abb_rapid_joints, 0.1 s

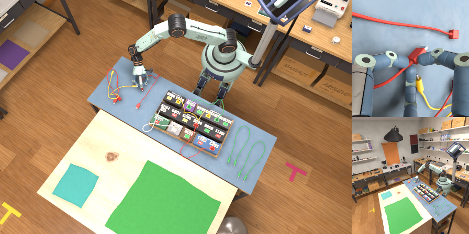R joints 54 48 85 -122 -63 107, 432 -361 9, 51 44 -74, 85 -41 33, 13, tips 0 -11 133, 19 11 133, -9 6 133. Torso joints 255. Base. Camera 1087 271 1626, -33 -18 -92, -52 85 2
MoveAbsJ [54.3,48.4,85.4,-122.1,-63.1,106.8], vmax, fine, tool0;
g_MoveTo 13.4;
Set_thumb [0.0,-11.3,132.6];
Set_index [18.7,11.0,132.5];
Set_middle [-9.3,5.8,132.6];
Set_torso [255.3];
Set_base [0.0,0.0,0.0];

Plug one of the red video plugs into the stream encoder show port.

MoveAbsJ [54.2,48.7,85.3,-122.0,-62.8,106.6], vmax, fine, tool0;
g_MoveTo 0.0;
Set_thumb [0.0,-7.9,130.7];
Set_index [13.0,7.2,129.6];
Set_middle [-4.3,2.5,129.2];
Set_base [0.1,0.1,0.0];
